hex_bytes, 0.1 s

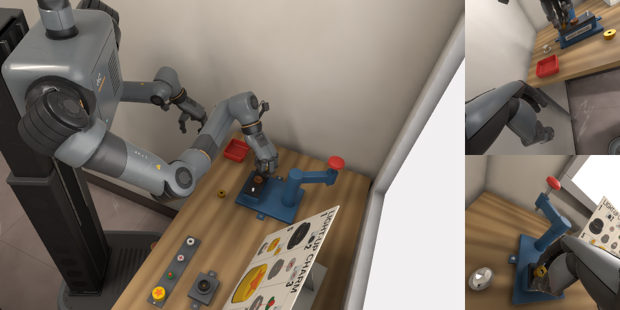R 155 855 794, 0 100 0, 61 0 -79, 21, tips 17 28 124, 25 64 125, 6 65 125, -13 40 67. L -90 888 994, -10 99 -1, -99 -10 -7, 40, tips 17 -18 123, 26 -75 124, 6 -75 125, -13 -40 67. Base. Camera 932, 5 71 70, 100 -6 0

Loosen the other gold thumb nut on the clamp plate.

8038057FC7FF8016D5F0F80681D7ED8087F27FA8007FE7EF800800800800800800800800800938800800800800800800800800800800800800800800800
